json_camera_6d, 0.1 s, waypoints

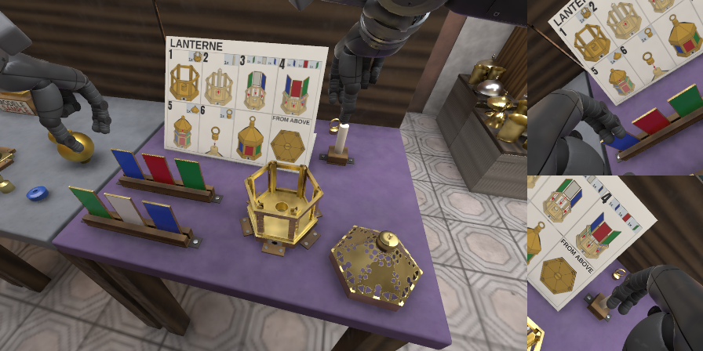R 130 -118 414, 2 72 69, 5 -69 72, 49, tips 15 15 124, 23 78 125, 6 80 125, -10 40 66, -21 39 60. L -280 -67 396, 2 72 69, -20 68 -71, 38, tips 15 -19 124, 23 -71 126, 7 -73 125, -10 -40 67, -22 -39 60. Base. Head 6 32. Camera 451, -2 -72 -70
{"right": {"position": [0.130, -0.118, 0.414], "rotation": [-0.999, -0.016, 0.050, 0.047, -0.693, 0.719], "gripper": 0.049, "thumb": [0.015, 0.015, 0.124], "index": [0.023, 0.078, 0.125], "middle": [0.006, 0.080, 0.125], "ring": [-0.010, 0.040, 0.066], "little": [-0.021, 0.039, 0.060]}, "left": {"position": [-0.280, -0.067, 0.396], "rotation": [0.980, 0.118, -0.157, -0.195, 0.681, -0.706], "gripper": 0.038, "thumb": [0.015, -0.019, 0.124], "index": [0.023, -0.071, 0.126], "middle": [0.007, -0.073, 0.125], "ring": [-0.010, -0.040, 0.067], "little": [-0.022, -0.039, 0.060]}, "base": [0.000, 0.000, 0.000], "head": [0.113, 0.560]}

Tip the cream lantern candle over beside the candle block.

{"right": {"position": [0.151, -0.135, 0.465], "rotation": [-0.994, -0.061, 0.096, 0.111, -0.696, 0.710], "gripper": 0.043, "thumb": [0.015, 0.018, 0.124], "index": [0.023, 0.074, 0.126], "middle": [0.006, 0.075, 0.125], "ring": [-0.010, 0.040, 0.065], "little": [-0.021, 0.039, 0.060]}, "left": {"position": [-0.271, -0.079, 0.451], "rotation": [0.980, 0.119, -0.158, -0.196, 0.687, -0.700], "gripper": 0.024, "thumb": [0.015, -0.028, 0.124], "index": [0.023, -0.064, 0.126], "middle": [0.007, -0.068, 0.125], "ring": [-0.010, -0.040, 0.067], "little": [-0.021, -0.039, 0.060]}, "base": [0.000, 0.000, 0.000], "head": [0.114, 0.562]}
